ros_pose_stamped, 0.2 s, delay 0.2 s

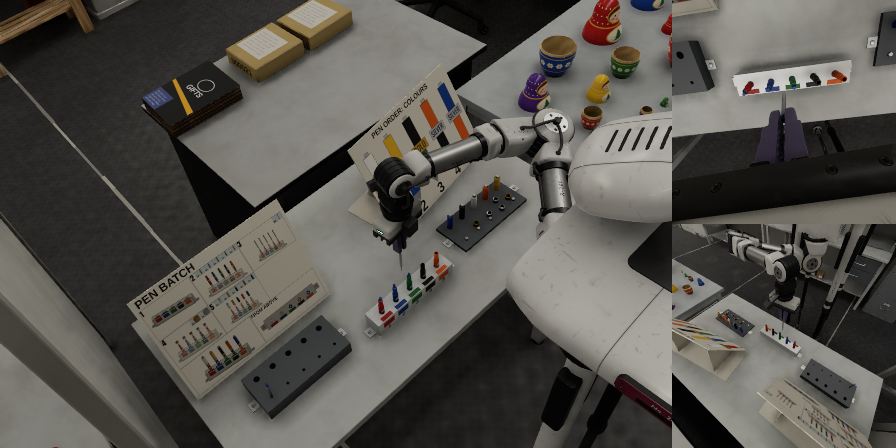R 596 73 239, 0 0 -100, 9 -100 0, 5. Base. Camera -41 640 1362, 54 -35 -77, -66 -74 -13
pose: {position: {x: 0.5960, y: 0.0728, z: 0.2389}, orientation: {x: 0.999, y: 0.043, z: 0.002, w: 0.001}}
gripper: {position: 0.0046}
base: {forward: 0.0000, left: 0.0000, turn_left: 0.000}

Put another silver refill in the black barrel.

pose: {position: {x: 0.5916, y: 0.0101, z: 0.2205}, orientation: {x: 0.999, y: 0.043, z: 0.001, w: 0.003}}
gripper: {position: 0.0000}
